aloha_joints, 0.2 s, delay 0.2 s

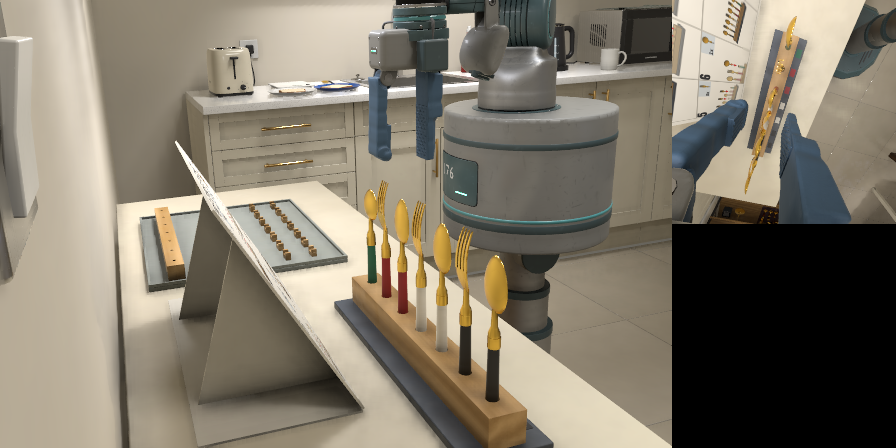R joints -46 35 95 0 51 -45, 434 418 275, -1 0 -100, -100 -1 1, 45. Torso joints 275. Base. Camera 787 1184 444, -28 -91 -30, -95 31 -4
[-0.802, 0.606, 1.650, 0.005, 0.887, -0.786, 0.50, 0.275, 0.000, 0.000, 0.000]

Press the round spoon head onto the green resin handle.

done
